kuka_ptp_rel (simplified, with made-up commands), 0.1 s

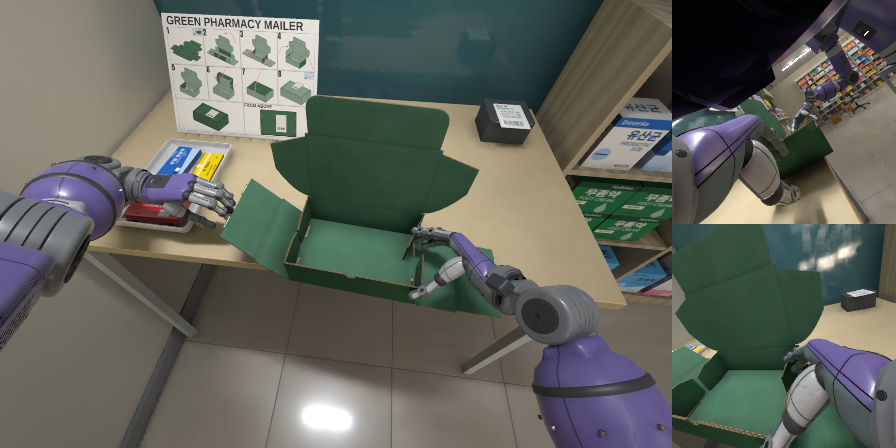R joints 12 24 -7 117 47 -48 34, 436 -106 69, 10 74 -67, 99 -12 2, 96, tips 15 -20 119, 26 112 122, 4 105 125, -12 100 121. L joints 72 33 -25 15 111 -110 -119, 483 289 79, 1 -66 -75, -1 75 -66, 47, tips 15 -16 125, 21 -78 126, 4 -78 125, -12 -79 122. Torso joints 466. Base. Head 7 53. Camera 143 9 546, 60 7 -79, 12 -99 0

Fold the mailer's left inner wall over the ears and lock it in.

R: PTP_REL {A1 -0.05, A2 0.00, A3 0.02, A4 0.07, A5 -0.02, A6 0.00, A7 0.02}
L: PTP_REL {A1 -4.27, A2 0.92, A3 1.65, A4 7.42, A5 1.50, A6 2.28, A7 3.33}
L: GRIP(46.5)
